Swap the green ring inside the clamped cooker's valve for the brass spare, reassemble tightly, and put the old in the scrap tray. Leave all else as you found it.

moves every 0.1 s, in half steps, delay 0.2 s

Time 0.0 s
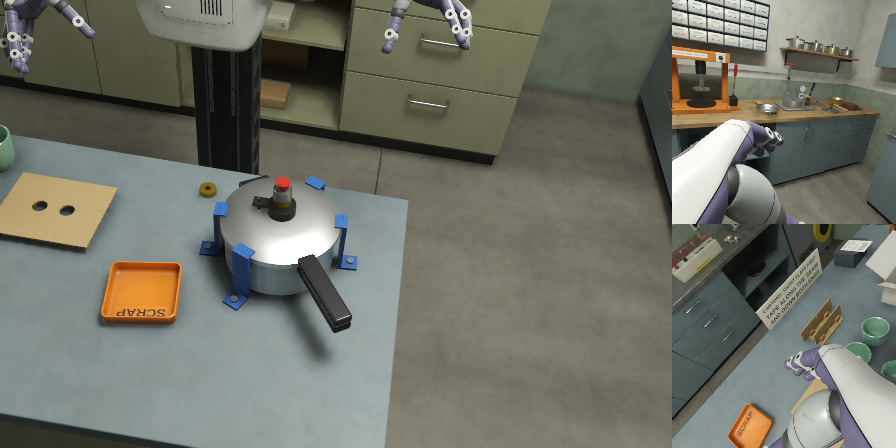C546 R407654484550558435413533463096t515488623i521606624m504606625r487607622l472604602e333646549 L550641488504560420409534521096t515512623i521394624m504394625r487393622l472396602e587651578

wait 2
Li501500500r500511501l500502501
Li502500500m501500500r500542494l502524507
Li502500500m502500500r502563467l506554496
Lr503550448l507561468
Lr502523457l505538455
Ll501511465
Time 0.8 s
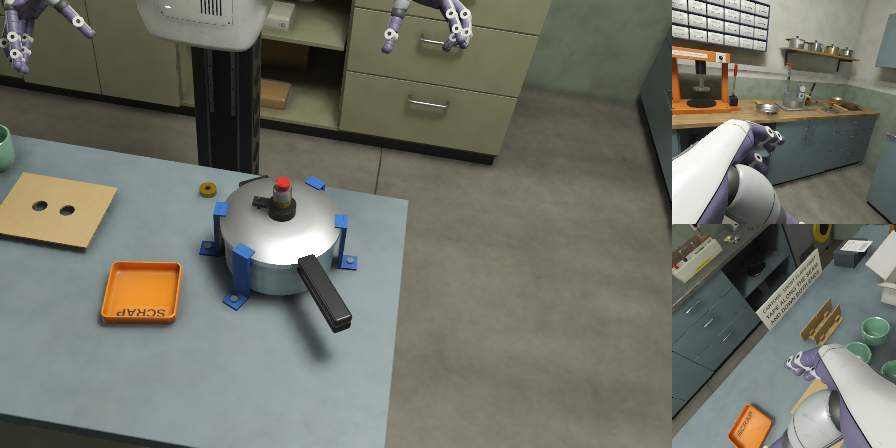C546 R407654484550558435413533463096t515488623i521606624m504606625r487607622l472604602e333646549 L550641488504560420409534521096t515512623i523395624m505394625r488450602l476438605e587651578

Ll500500486
Lt500499500i501501500m500501500r500499495l500499494
R492500507 Lt500488501i500515501m500512500
R480500521 Li500515501
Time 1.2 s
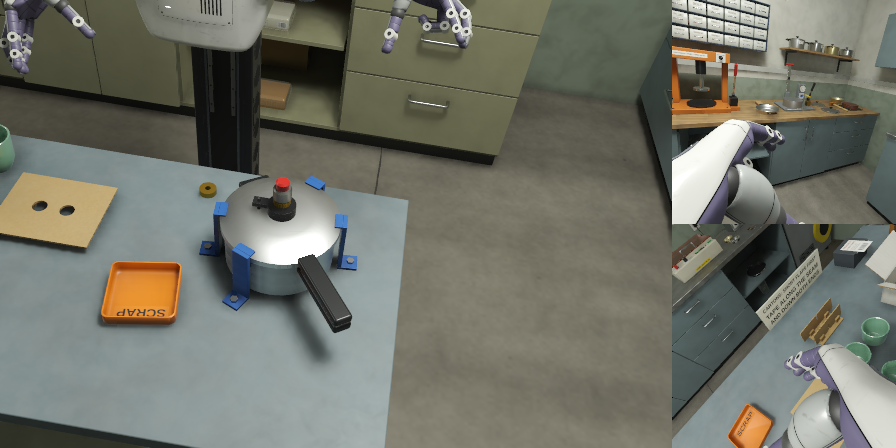C546 R407654484550558435413533463096t515488623i521606624m504606625r487607622l472604602e333646549 L550641488504560420409534521096t515512623i523395624m506394625r490461570l478462563e587651578

R463500536 Lt500486501i500513500m500512500
R449500551 Lt500488500i500511500m500512500
R443500557 Lt500487500i500512500m500512500
R444500555 Lt500489500i500505500m500512500
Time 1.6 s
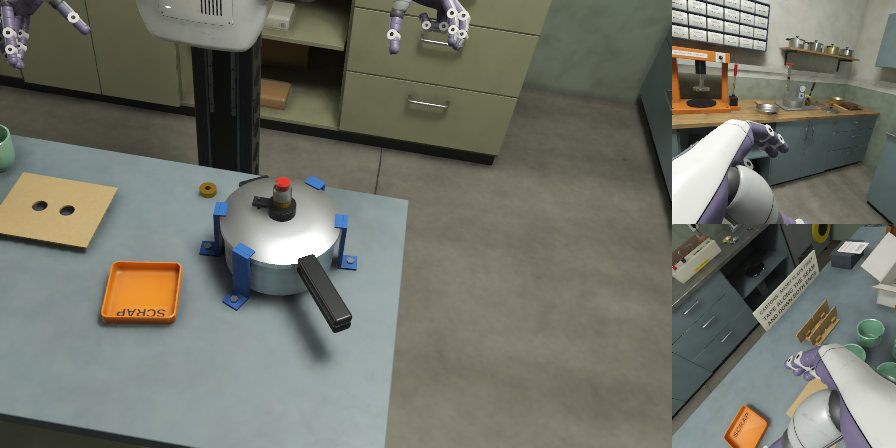C546 R402654489550558435413533463096t515488623i521606624m504606625r487607622l472604602e327648556 L551641488504560420409534521073t515498624i523411625m506408625r490460566l478461560e587651578

R453500547 Lt500496500i500504500m500505500
R465500535 Lt500497500m500504500
R480500521 Li500503500m500501500l501500499
Lt500492499i500505499m500505499r500500498l501499498
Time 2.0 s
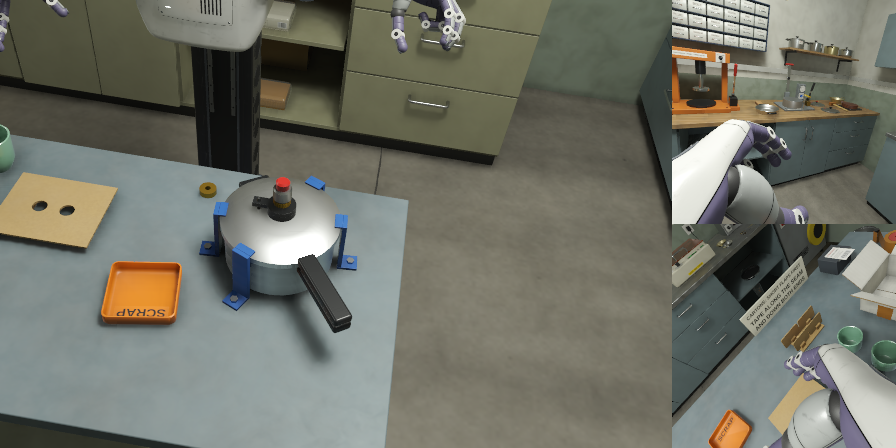C546 R392654500550557435413533463096t515488623i521606624m504606625r487607622l472604602e319651568 L550641488504560420409534521052t515487624i523420625m506420625r490460566l478461560e587651578

R498500501 Lt500497500i500502500m500502500r500500499l500500499
Lt500501500i500499500m501500500r500500501l500500501
Lr500500501l500500501
Lm500499500
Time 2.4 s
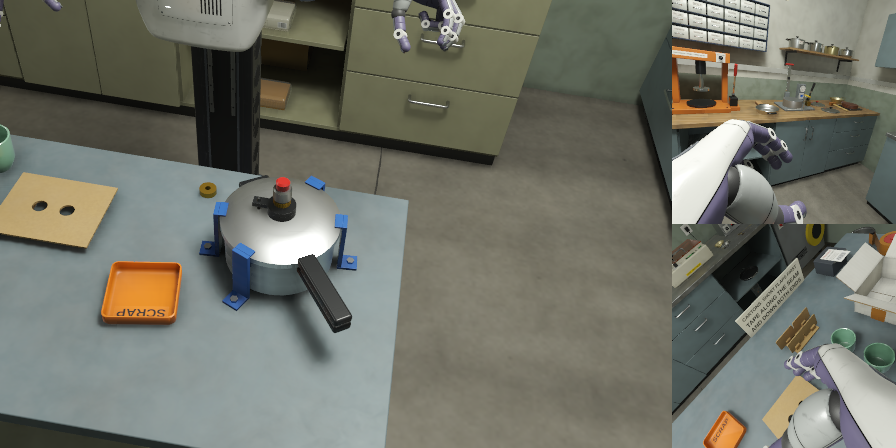C546 R390654502550558435413533463096t515488623i521606624m504606625r487607622l472604602e318651569 L550641488504560420409534521043t515482624i523424625m506423625r490460565l479461559e587651578

L502502499
L503510498502500503500
L505518497504500507500e502512499
L506528494505502509500e502520499
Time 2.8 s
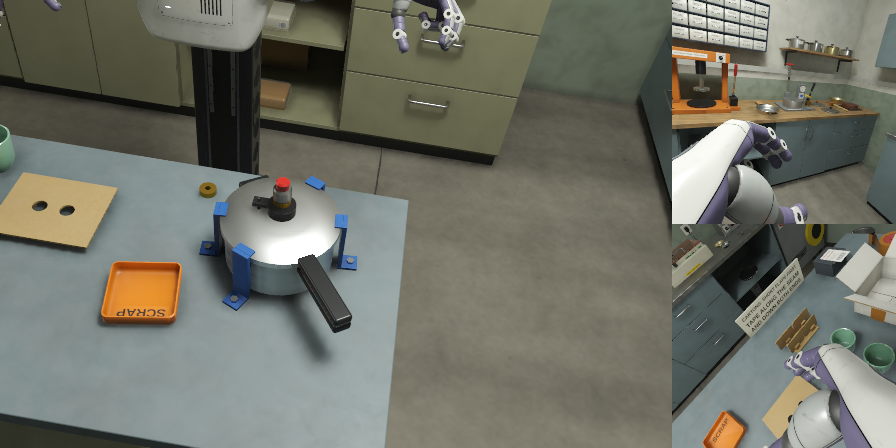C546 R390654502550558435413533463096t515488623i521606624m504606625r487607622l472604602e318651569 L551641488504560420409534521048t515485624i523422625m506422625r490460566l479461560e588652577

L504534491508502509500e504524495
L502542487510504513500e503532489
L497550483511506514500e502538485
L486554480512510516500e501542478
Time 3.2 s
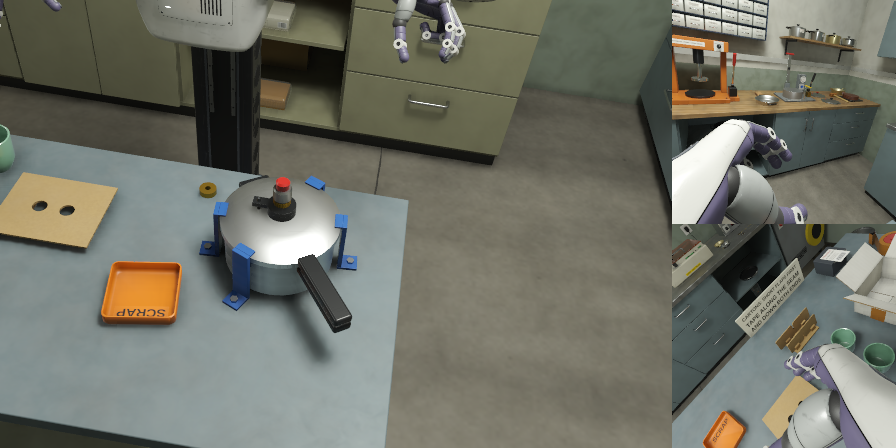C546 R390654502550558435413533463096t515488623i521606624m504606625r487607622l472604602e318651569 L551647486499564423407527524048t515485624i523422625m506422625r490460566l479461560e588657576

L475556478514512515500e497542472
L466556474514514515500e496542465
Re501498502 L455554471515516514500e491536458
L443550471514518512500e488530449
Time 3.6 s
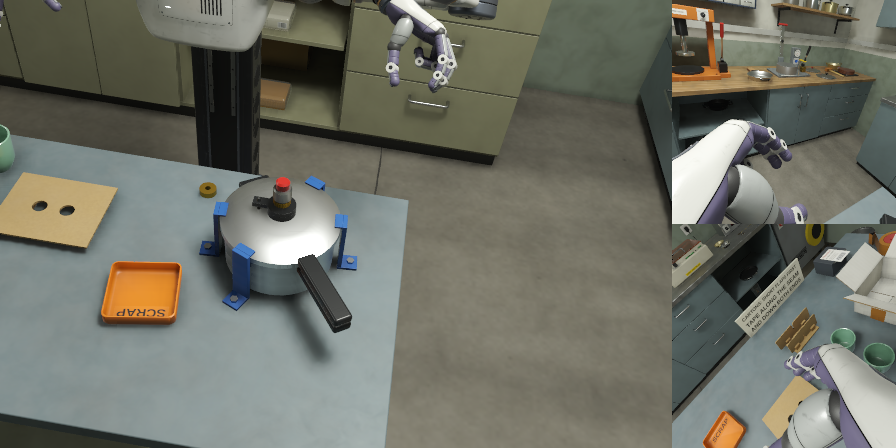C546 R390654502550558435413533463096t515488623i521606624m504606625r487607622l472604602e318651569 L547659482486570430407514533048t515485624i523422625m506422625r490460566l479461560e588666571

L429544471514522508500e484524442
L422542472515524505500e482516443
L425534475512524504500e480506447
L426526481510522501500e482500450
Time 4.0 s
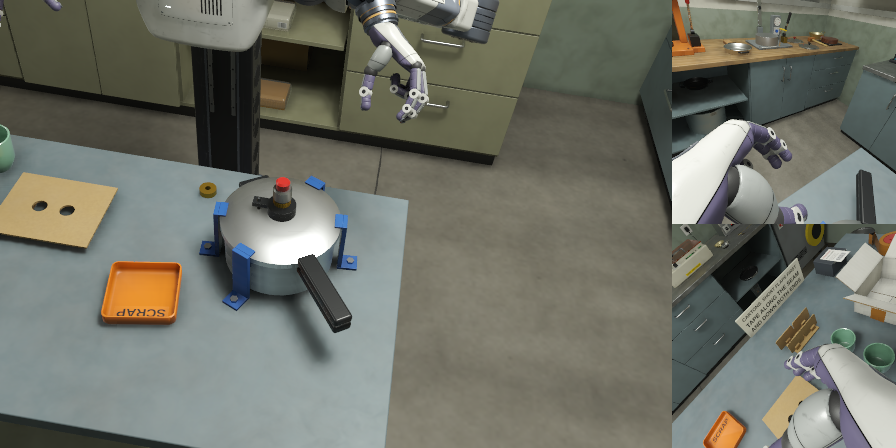C546 R390654502550558435413533463096t515488623i521606624m504606625r487607622l472604602e318650569 L534669477472575441411503546048t515485624i523422625m506422625r490460566l479461560e585671560

L428518485508520498500e479492450
L436514487509518495500e483488456
L444512492507518496500e484488465
Re502500499 L453510496507514496500e485488472
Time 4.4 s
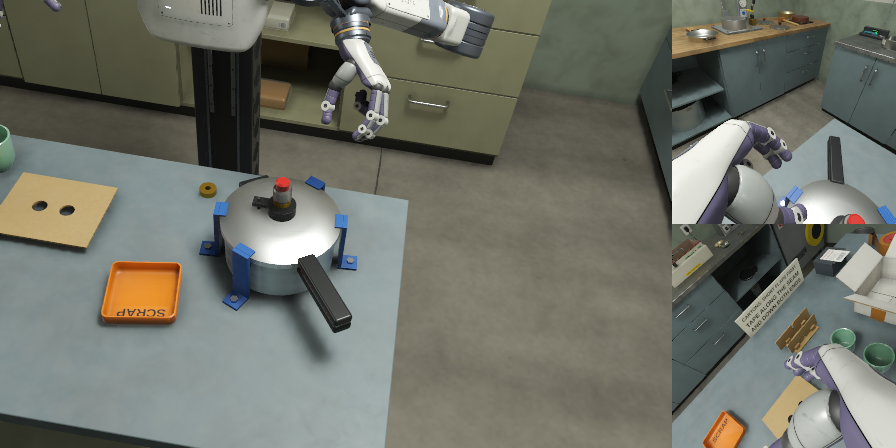C546 R390654502550558435413533463096t515488623i521606624m504606625r487607622l472604602e318651569 L519674473464579451419500559048t515485624i523422625m506422625r490460566l479461560e580670550

L463508497504510495500e487486475
L475504497502508496500e491490482
L486502499e498496492
Le497498495
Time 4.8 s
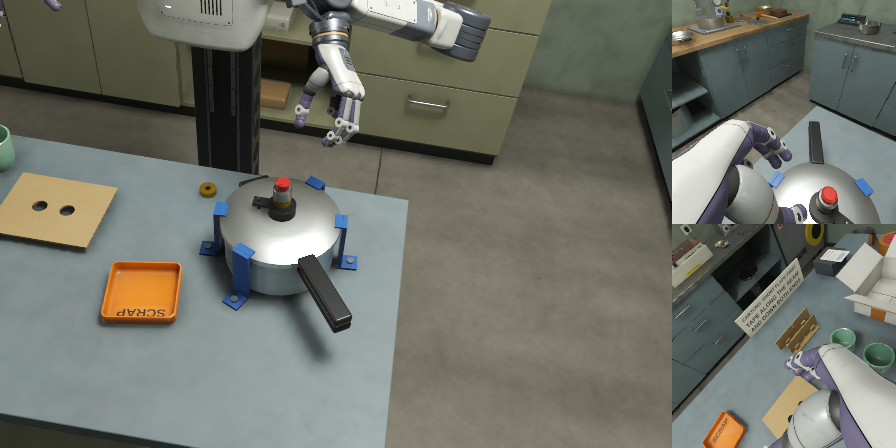C546 R390654502550558435413533463096t515488623i521606624m504606625r487607622l472604602e318651569 L509676473462582458425500566048t515485624i523422625m506422625r490460566l479461560e577668544

hold
hold
L494520490
L485544479
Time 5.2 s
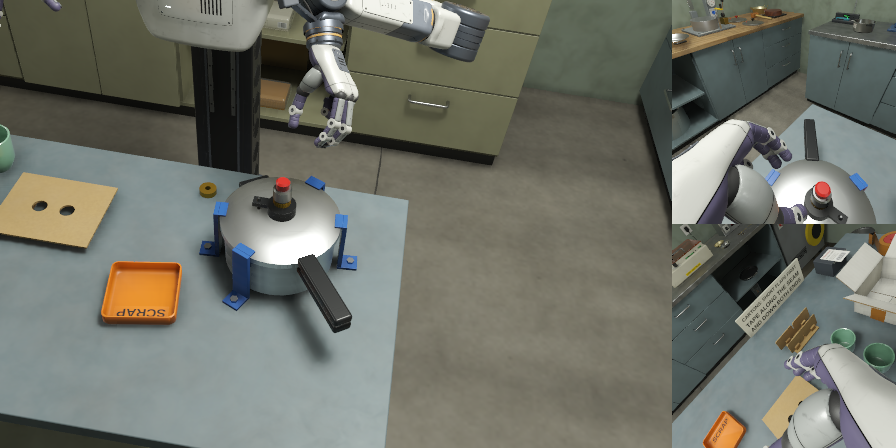C546 R390654502550558435413533463096t515488623i521606624m504606625r487607622l472604602e318651569 L508677473462583458426500567048t515485624i523422625m506422625r490460566l479461560e577668544

L476566468
L474574464
L476568468
L480554475e488514484
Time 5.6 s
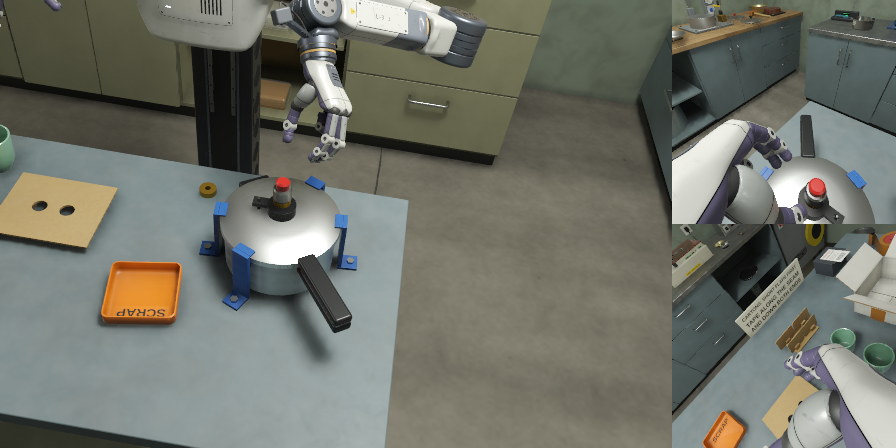C546 R390654502550558435413533463096t515488623i521606624m504606625r487607622l472604602e318651569 L505686468462583458426500567048t515485624i523422625m506422625r490460566l479461560e575672540

L482544478500500500500
L484536481
L489522490
L495508496
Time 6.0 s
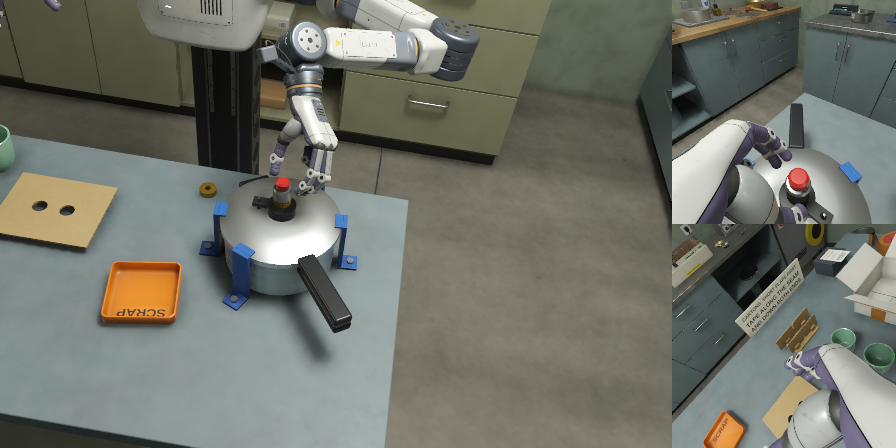C546 R390654502550558435413533463096t515488623i521606624m504606625r487607622l472604602e318651569 L501697463462583459426500567048t515485624i523422625m506422625r490460566l479461560e572675537

L500500500
Lt500495500i500505500m500505500
hold
Lt500495500m500505500
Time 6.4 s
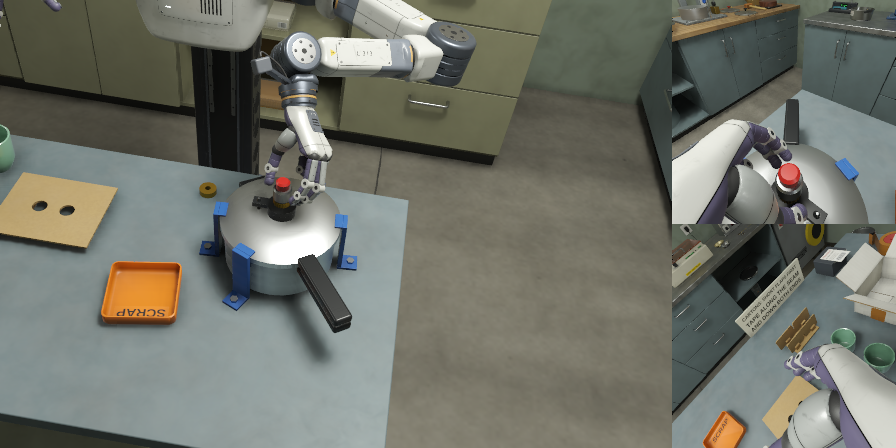C546 R390654502550558435413533463096t515488623i521606624m504606625r487607622l472604602e318651569 L500699462462583459426500567048t515485624i523422625m506422625r490460566l479461560e572676537

Lt500496500i500504500m500505500
Lt500496500i500504500m500505500
Lt500496500i500504500m500505500
Lt500496500i500504500m500505500
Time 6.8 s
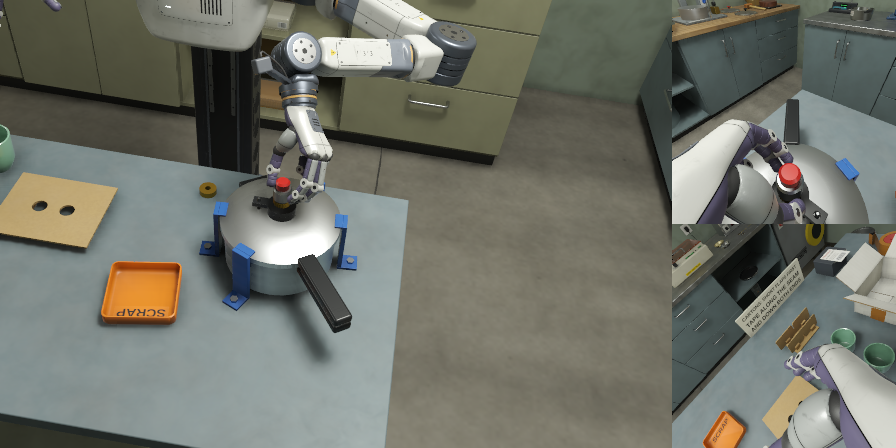C546 R390654502550558435413533463096t515488623i521606624m504606625r487607622l472604602e318651569 L500699462462583459426500567035t515479624i523428625m506429625r490460566l479461560e572676537

Lt500496500i500504500m500505500
Lt500496500i500504500m501500500
Lt500501500i500505500m500499500
Lt500494499i500502500m500504499
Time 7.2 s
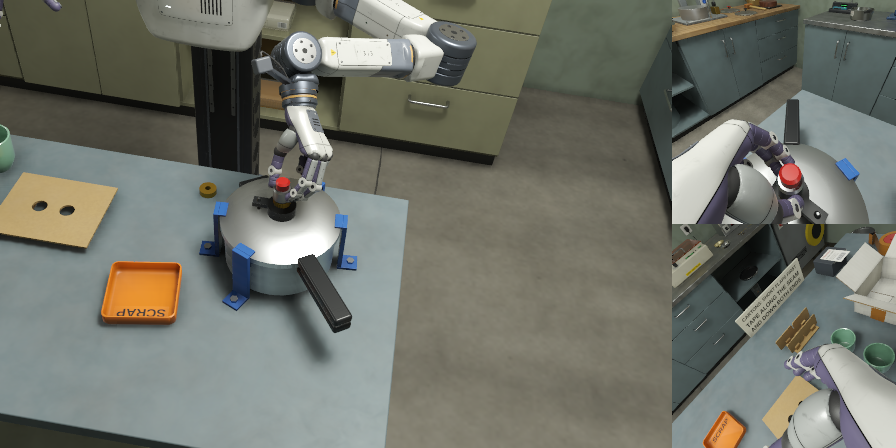C546 R390654502550558435413533463096t515488623i521606624m504606625r487607622l472604602e318651569 L500699462462583459426500567028t515476625i523433625m506434626r490460566l479461560e572676537

Lt501487497i499505499m500508498r500500497l500500497
Lt501486497i499505498m500507498l501500497
Lr500500497
Lt501486497i499507498m499507498r500500497l501499498
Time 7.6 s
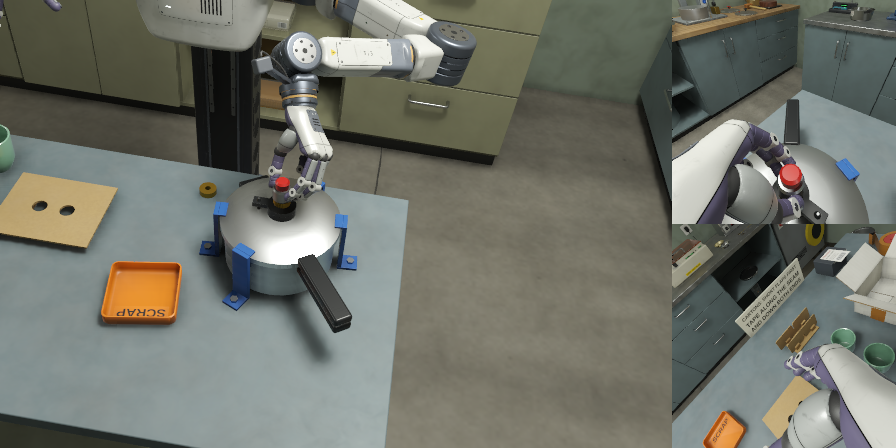C546 R390654502550558435413533463096t515488623i521606624m504606625r487607622l472604602e318651569 L500699462462583459426500567026t515475624i524434626m507435626r490460564l478461558e572676537

Ll501499498
Lt501485496r500500497l500500498
Lr500500497l500500498
L498488501m500508497l500500498
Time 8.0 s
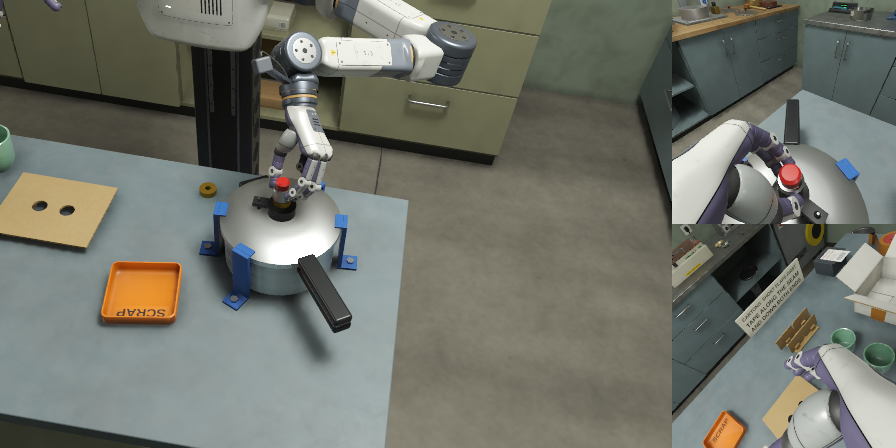C546 R390654502550558435413533463096t515488623i521606624m504606625r487607622l472604602e318651569 L500699462462583459426500567025t515474625i523434625m506435626r490460561l479460555e572676537

L498468501t501485496i499508498r500499497l500499498
L489456504500502500500t501484496m500509497l500499498
L471460513500504500500t502482495i499509497
L447478525500508500500m500509496r500499499l500499499
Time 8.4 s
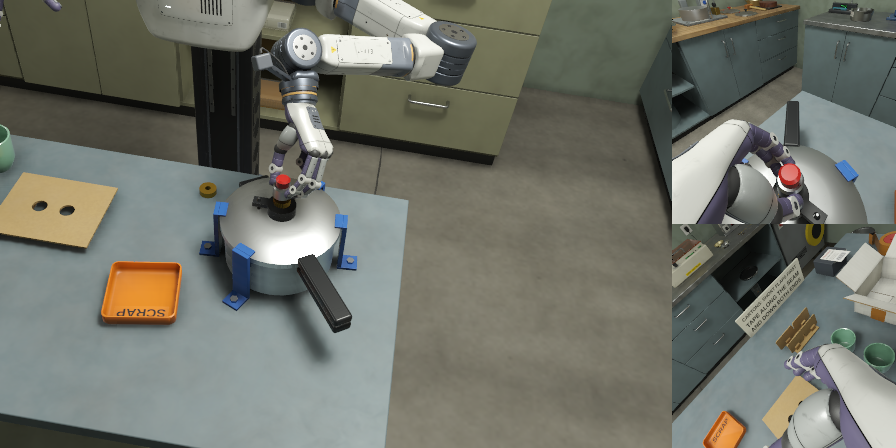C546 R390654501550558435413533463096t515488623i521606624m504606625r487607622l472604602e318651569 L500695462462583459426500567025t515474624i523434625m506435626r490459558l478459553e571674535

L425500538500508500500l500499499
L410518545500510500500m500508497r500499499e456506454
L405528548500510500500
R500500500 L403536549500510500500
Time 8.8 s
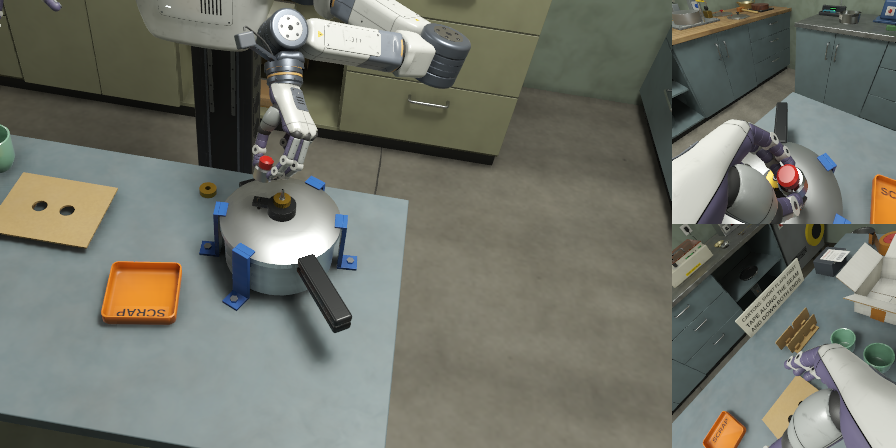C546 R390654502550558435413533463096t515488623i521606624m504606625r487607622l472604602e318651569 L487692468460583461430500571024t515474624i524434625m506437625r490458557l478458551e564675528

L403542549500510500500
L407546547500512500500e430524453
L410546545500512500500e426522458
L410550545500510500500e421530461
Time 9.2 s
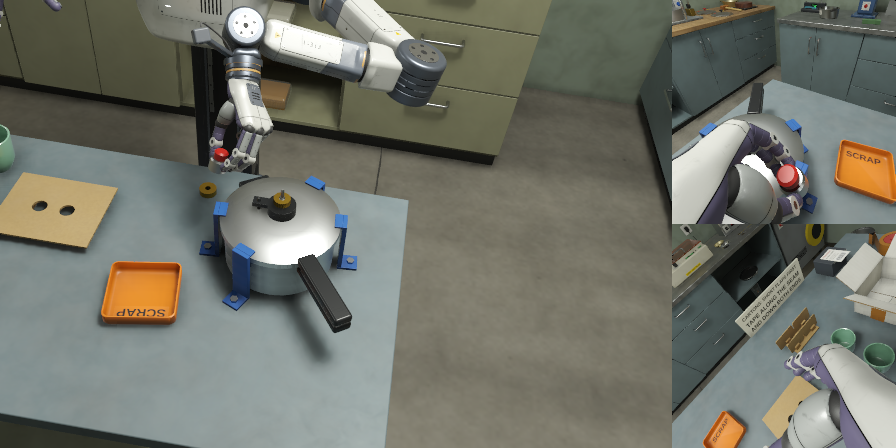C546 R390654502550558435413533463096t515488623i521606624m504606625r487607622l472604602e318651569 L467700478457583463435500576023t515473624i524434625m506436625r490458556l478458551e550680518

L410554545501510502500e418536468
L415558544502510499500e419540474
L416560543502512499500e419540481
L425564538500510500500e430540488
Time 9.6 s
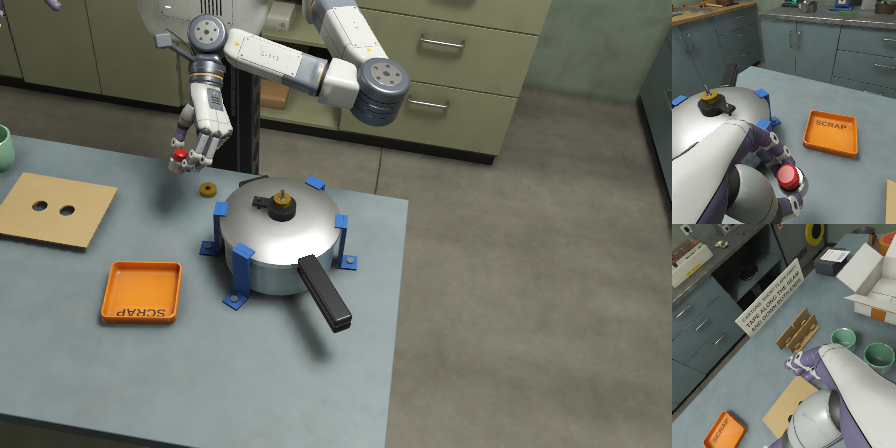C546 R390654502550558435413533463096t515488623i521606624m504606625r487607622l472604602e318651569 L449711488455583467441500581023t515473624i524434625m506436625r490458556l478458551e533687511

L437566531501510502500e445540498
L457560521500508500500e464534503
L480548510e486524504
L493542504e499520505
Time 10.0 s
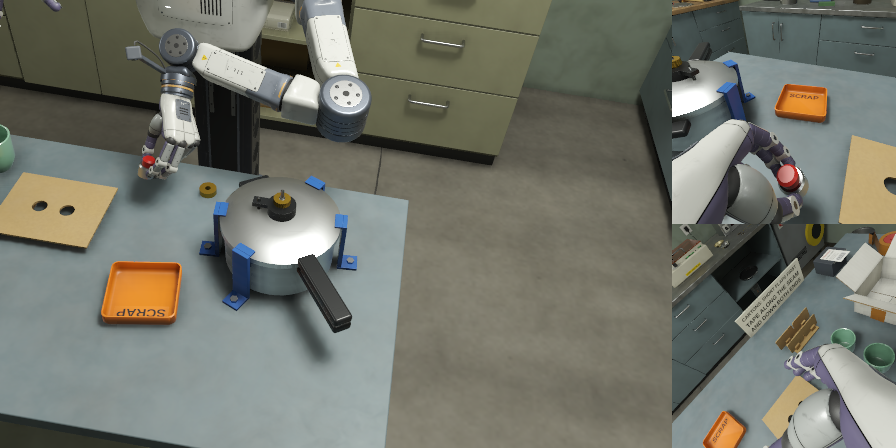C546 R390654502550558435413533463096t515488623i521606624m504606625r487607622l472604602e318651569 L434724495453583471447500585023t515473624i524434625m506436625r490458556l478458551e521695510

L500536500e504516507
L501536502e502516508
L503534501e507516508
L502528499e506512506
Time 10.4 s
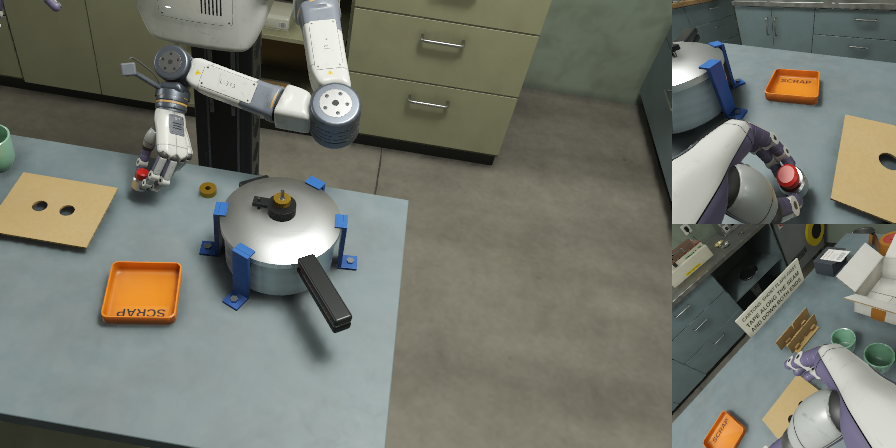C546 R390654501550558435413533463096t515488623i521606624m504606625r487607622l472604602e318651569 L432733496453583471448500585023t515473624i524434625m506436625r490458556l478458551e521698511

L500516500
L500506500500500500500t501491498i499505499m500503499
Lt499500500i500501500m500500501
Lt499502500i500498500m500498500
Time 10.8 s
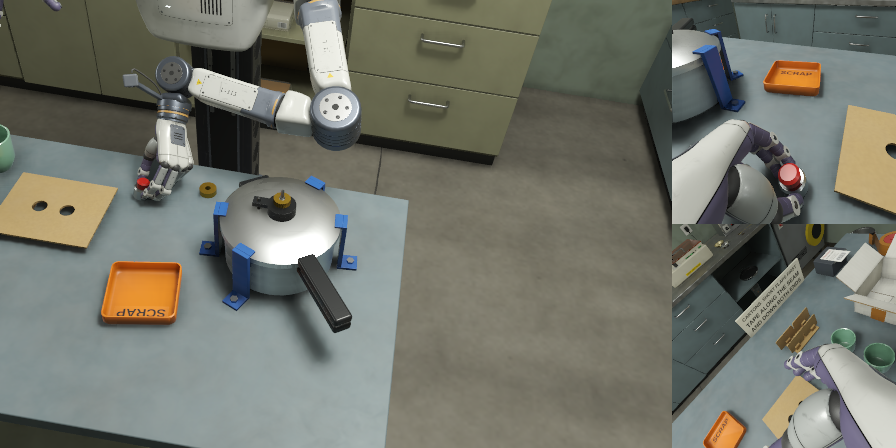C546 R390654502550558435413533463096t515488623i521606624m504606625r487607622l472604602e318651569 L432738496452583471448500585024t516473624i524433625m506436625r490458556l478458551e521700512

Lt499504500i500496500m500496500
Lt500508500i500491500m500487500r500501502l500501501
Lm500486500r500503503l501503503
Lt500504500i500496500m500487500r500501506l500501504
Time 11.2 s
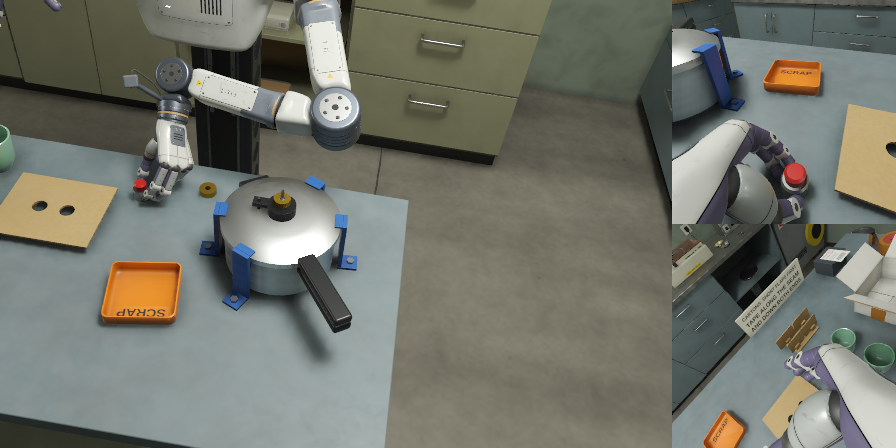C546 R390654502550558435413533463096t515488623i521606624m504606625r487607622l472604602e318651569 L432738496452583471448500585030t515477624i524430625m506434625r490458556l478458551e521700512

Lm500491500r500500504l500501503
Lr500501503l500499504
Lm500497501r500500502l501501504
Lm500500501r500500502l501501504
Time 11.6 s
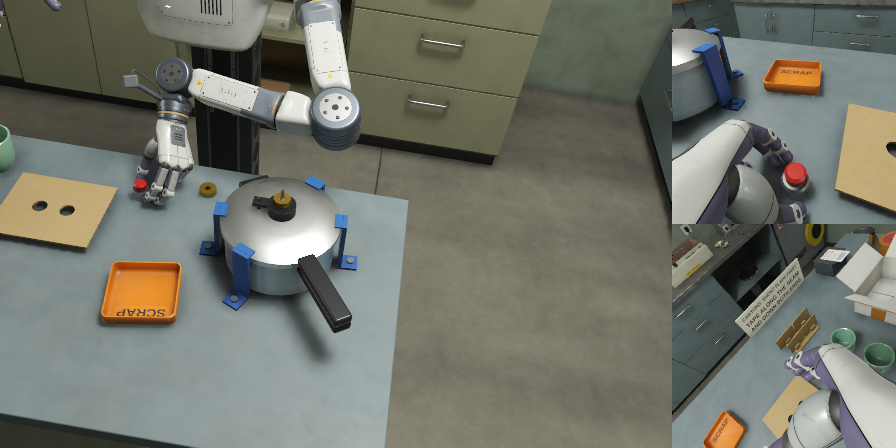C546 R390654502550558435413533463096t515488623i521606624m504606625r487607622l472604602e318651569 L432738496452583471448500585045t515482624i524424625m506420624r490460562l478460555e521700512

Lm500501501r500500502
L500502500m500502501r500500502
Lm500503501
Lm500504501r500499501
L498498501m499504500
L498478501m499504500
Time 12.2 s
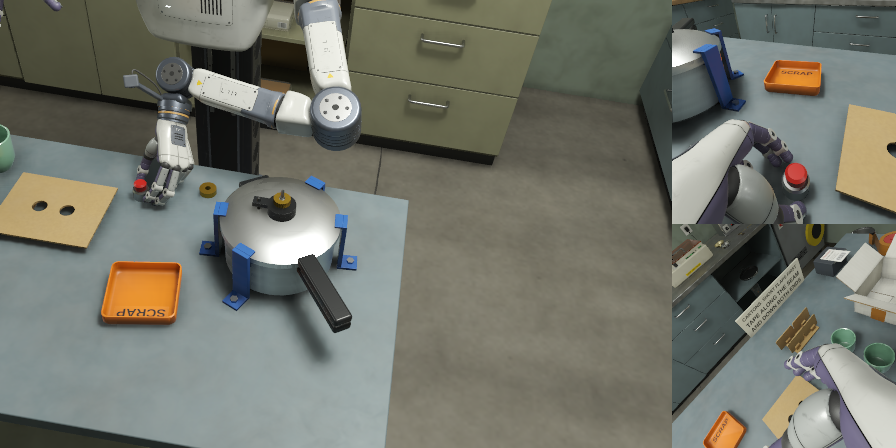C546 R390654502550558435413533463096t515488623i521606624m504606625r487607622l472604602e318651569 L433738496453583471448500585045t515482624i524424625m507420626r491460565l479461559e521700512

L500454500500502500500t500496500i500504500m500506499
L502442499497508499500i500503500m500503499e507466489
L505444497496516498500i500503500m500503500e517458490
L514452492495526496500t500495499i499503499m500503499e543458498
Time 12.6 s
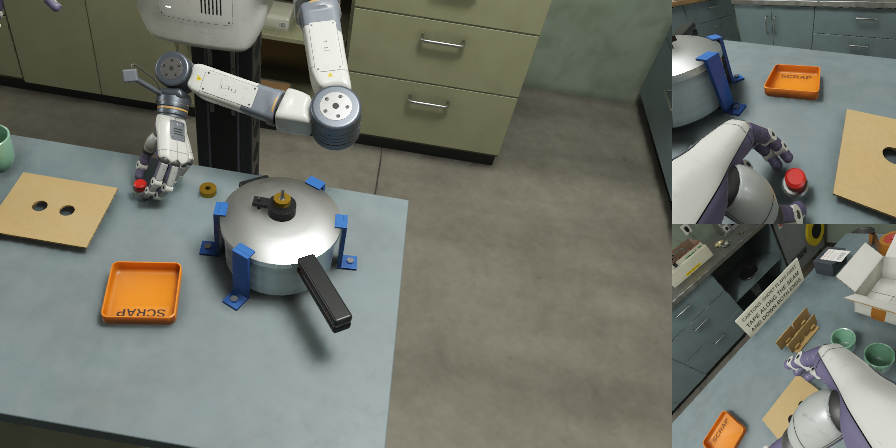C546 R390654502550558435413533463096t515488623i521606624m504606625r487607622l472604602e318651569 L432732496452583471449500586040t515481624i524426625m506426625r491460565l479461560e522696510

L521460488493534492500t500501500i500501500m501500500e563456504
L526466485491538493500t500501500m501500500e574456514
L527468484491538493500m500499500e580456520
L530470484491538493500e579460527
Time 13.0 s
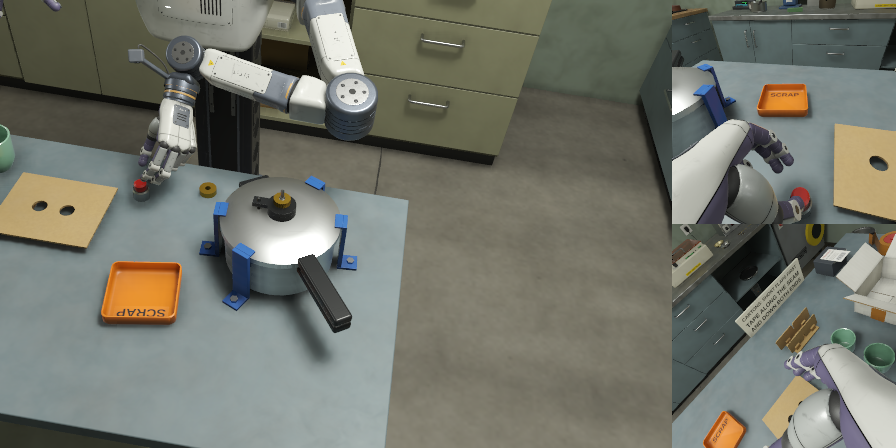C546 R390654502550558435413533463096t515488623i521606624m504606625r487607622l472604602e318651569 L435722494451584477467506594034t515478624i524428625m507428625r491460565l479461560e533687511

L530472484490538492500e577464531
L529472483489538493500e574462535
L531472481490538495500
L533474480491538493500
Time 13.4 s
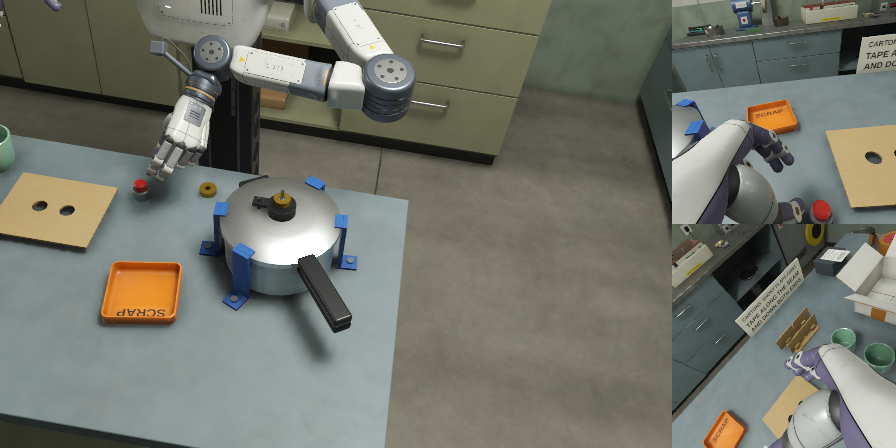C546 R390654502550558435413533463096t515488623i521606624m504606625r487607622l472604602e318651569 L441717491450585485494514599036t515479624i524428625m506428625r491460565l479461560e549679517

L534476482493538492500
L533476480490540492500
L531478481490540492500
L531478481491538493500
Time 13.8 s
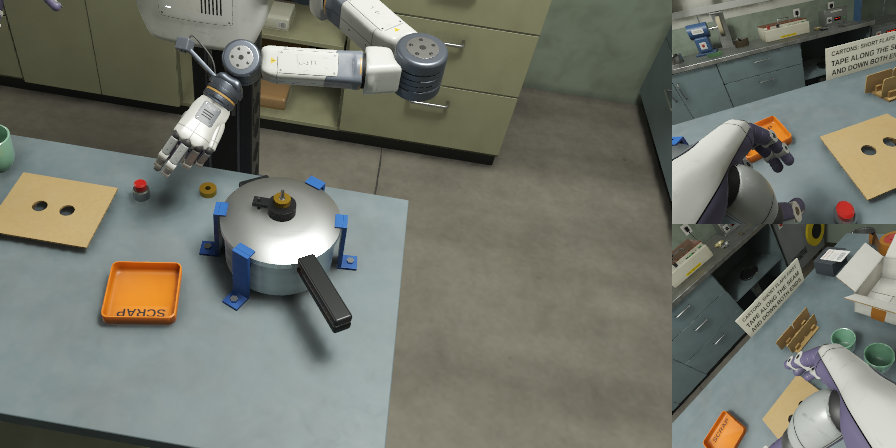C546 R390654502550558435413533463096t515488623i521606624m504606625r487607622l472604602e318651569 L448711488452587493522519596036t515479624i524428625m506428625r491460565l479461560e561672525

L534476482491538493500
L534478482491538493500
L533478480490538492500
L533478480490538492500
